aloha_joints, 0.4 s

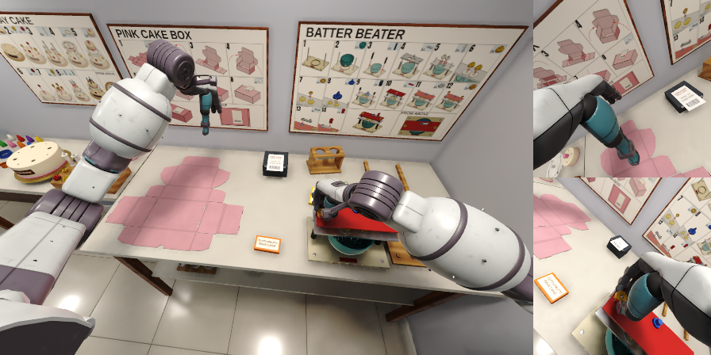R joints 40 52 -52 134 31 -79 49, 499 -126 191, 1 0 -100, 95 31 1, 17, tips 18 39 152, 34 77 154, 8 76 152. L joints 53 39 -26 103 39 -92 28, 742 286 349, 0 0 -100, -100 0 0, 119, tips 21 13 152, 30 -130 154, 6 -130 154. Torso joints 569. Base. Camera 105 9 749, 68 8 -73, 12 -99 0
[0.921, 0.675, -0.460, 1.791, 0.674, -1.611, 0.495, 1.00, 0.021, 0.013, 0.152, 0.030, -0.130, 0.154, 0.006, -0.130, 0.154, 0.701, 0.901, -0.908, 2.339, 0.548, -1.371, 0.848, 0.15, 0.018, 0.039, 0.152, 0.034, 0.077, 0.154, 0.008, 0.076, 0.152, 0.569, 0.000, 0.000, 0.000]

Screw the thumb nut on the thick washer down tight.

[0.921, 0.675, -0.460, 1.789, 0.674, -1.610, 0.494, 1.00, 0.021, 0.013, 0.152, 0.030, -0.130, 0.154, 0.006, -0.130, 0.154, 0.681, 0.838, -0.899, 2.352, 0.432, -1.537, 1.028, 0.01, 0.030, 0.072, 0.139, 0.031, 0.059, 0.148, 0.008, 0.064, 0.147, 0.569, 0.000, 0.000, 0.000]
